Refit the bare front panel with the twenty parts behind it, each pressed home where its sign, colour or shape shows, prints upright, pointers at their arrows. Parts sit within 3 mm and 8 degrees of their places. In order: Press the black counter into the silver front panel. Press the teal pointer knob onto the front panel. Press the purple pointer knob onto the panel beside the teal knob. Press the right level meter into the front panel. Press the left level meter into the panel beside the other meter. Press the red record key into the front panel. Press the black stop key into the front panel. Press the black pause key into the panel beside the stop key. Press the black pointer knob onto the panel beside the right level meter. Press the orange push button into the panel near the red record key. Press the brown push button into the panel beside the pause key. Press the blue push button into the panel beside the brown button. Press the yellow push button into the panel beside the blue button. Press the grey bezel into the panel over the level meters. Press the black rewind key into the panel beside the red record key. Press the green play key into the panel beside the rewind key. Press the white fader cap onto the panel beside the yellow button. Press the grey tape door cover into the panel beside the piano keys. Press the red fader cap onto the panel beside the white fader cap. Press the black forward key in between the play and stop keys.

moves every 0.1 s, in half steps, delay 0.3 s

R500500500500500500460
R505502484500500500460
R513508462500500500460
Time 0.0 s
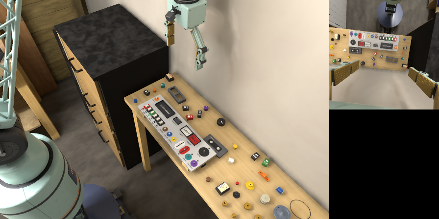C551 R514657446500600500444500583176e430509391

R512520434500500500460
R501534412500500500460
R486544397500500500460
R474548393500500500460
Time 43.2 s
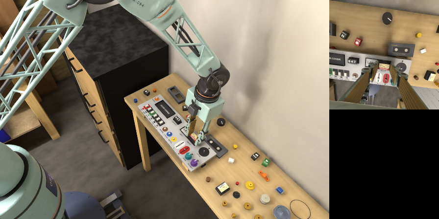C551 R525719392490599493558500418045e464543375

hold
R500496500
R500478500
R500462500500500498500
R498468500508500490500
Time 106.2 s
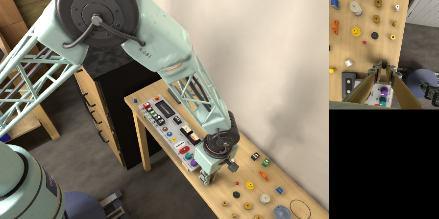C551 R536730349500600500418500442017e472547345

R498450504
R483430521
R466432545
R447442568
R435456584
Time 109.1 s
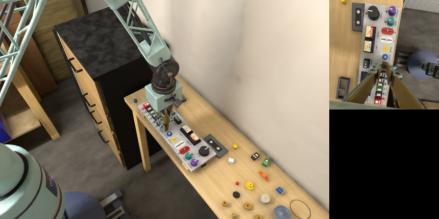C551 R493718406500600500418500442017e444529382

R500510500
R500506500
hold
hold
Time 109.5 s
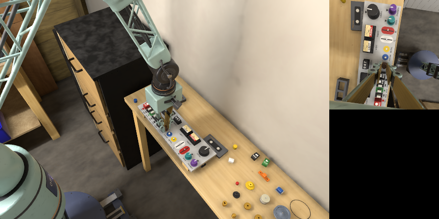C551 R493720406500600500418500442017e446530383

R500502500
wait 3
R500508500
R500512500
R500518500
R500520500
hold
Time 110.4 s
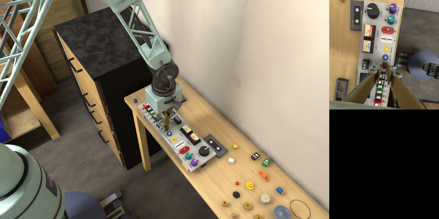C551 R493721406500600500418500442017e446531383

R500520500
hold
hold
R500512500
R500504500500500500510
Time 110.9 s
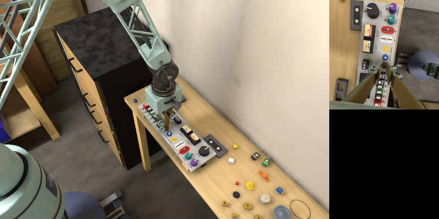C551 R493721406500600500418500442017e446531383

R500502500500500500508
hold
hold
R500496500
R500474500
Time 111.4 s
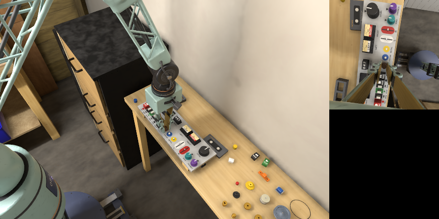C551 R493721406500600500418500442024e446531383

R496452506500500500504
R475446531
R456456560
R437470582
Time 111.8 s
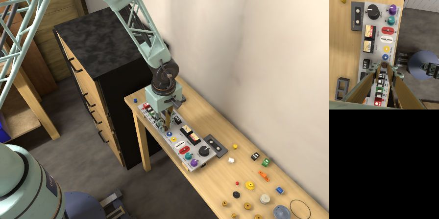C551 R493718406500600500418500442025e445530383

R431482590
R427492593
R426498595
R426502595
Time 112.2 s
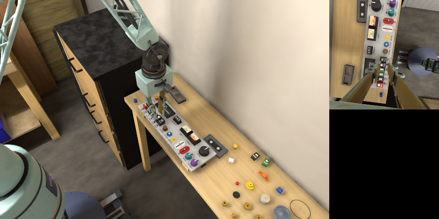C551 R483709419501600500418500442029e433523387

R427508593
R433512584
R441516574
R456520556
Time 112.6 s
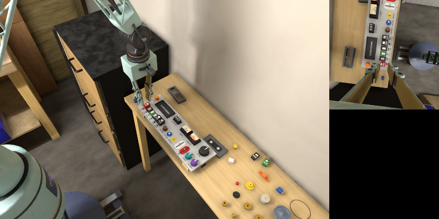C551 R468709439501600499418500442029e423522399

R469522539
R483518521
R494512510
R500506502
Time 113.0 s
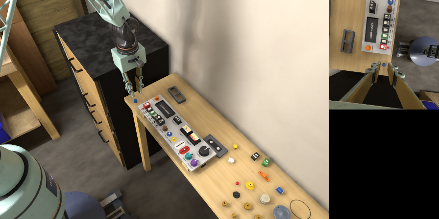C551 R457712453501600498418500442029e417525410

hold
hold
hold
R500522500
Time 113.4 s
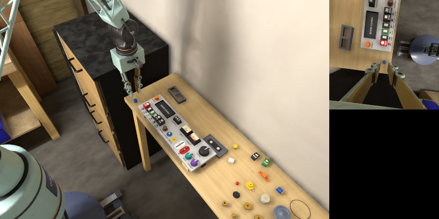C551 R455714455500600500418500442029e417526413

R500544500
R500556500
R500550500
R498540500
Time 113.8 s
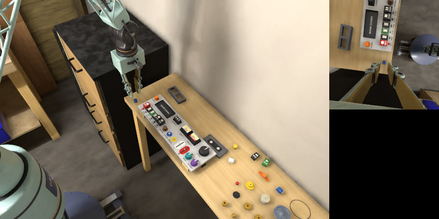C551 R455717455500600500418500442029e418527414

R500532500
R500520498
R500514500
hold
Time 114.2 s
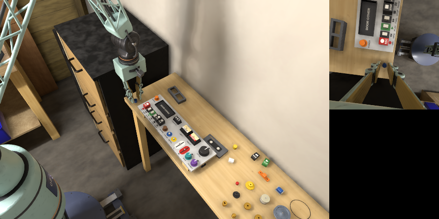C551 R455727455500600500418499442029e424534420

hold
hold
R500500500500500500480
hold
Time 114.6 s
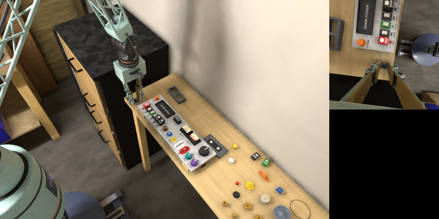C551 R455730455500600500418500442029e425536422

hold
hold
hold
hold
hold
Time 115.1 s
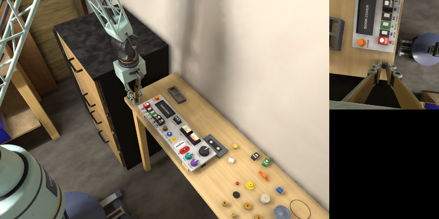C551 R455730455500600500418500442017e425536421

hold
R500476500
R504450496
R517430477
R534432457
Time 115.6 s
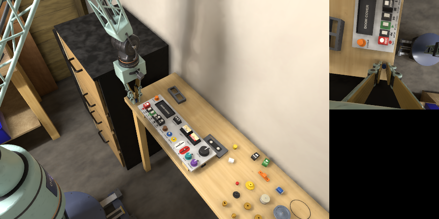C551 R455730455500600500418500442016e425536421

R551442432
R563456418
R571472411
R571480407
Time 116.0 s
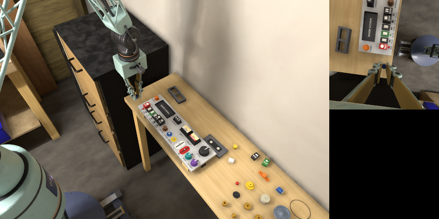C551 R459717451500600500419501442016e421528412

R571488407
R573492407
R573498407
R572504405
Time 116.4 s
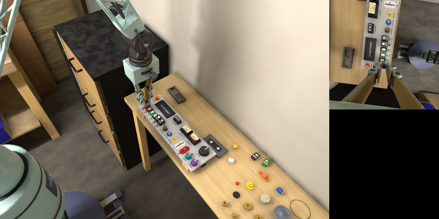C551 R473710432499600502419500442016e427523396

R565510412
R557514426
R544518444
R532520459
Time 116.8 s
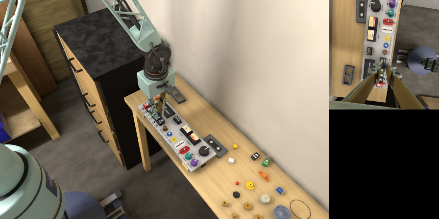C551 R488709413499600502419500442016e436523383

R517518479
R506512492
R502506498
hold
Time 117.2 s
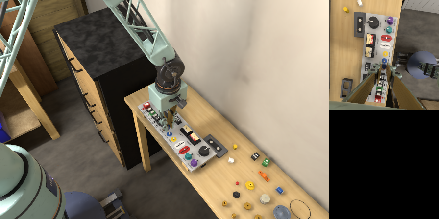C551 R497712400499600501418500442016e443526376

R500502500
hold
hold
hold
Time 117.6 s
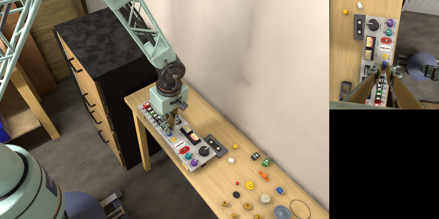C551 R498714399500600500418500442016e444527376

R500510502
R500520502
R500522502
R500516500
R500512500
R500510500
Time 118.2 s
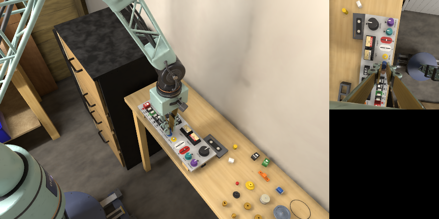C551 R498716399500600500418500442016e445528377

R498510500
R498512500
R500512500
R500512502
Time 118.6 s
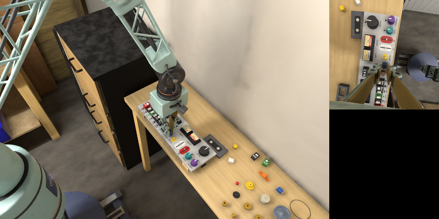C551 R498719399500600500418500442016e447530378

hold
hold
hold
R500508500
